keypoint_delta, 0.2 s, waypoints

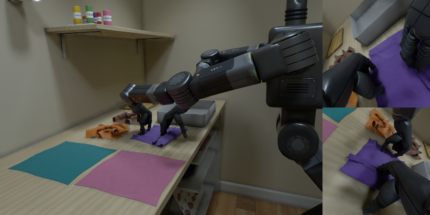R 46 365 989, 6 99 -11, -83 11 55, 96, tips 15 -12 123, 21 105 125, 4 107 126, -13 107 122, -28 104 102. L -81 376 1084, 0 100 -1, -39 -1 -92, 25, tips 15 -19 124, 15 -74 126, 7 -44 74, -10 -40 66, -21 -39 59. Base. Camera 1191, 0 24 97, 100 2 0

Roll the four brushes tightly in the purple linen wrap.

R500500501500501499500501499t500500500i500501500m500499500r500500500l500500500 L501503501497499494500500502t500500500i499495500m500500500r500500501l500500500 B500500500
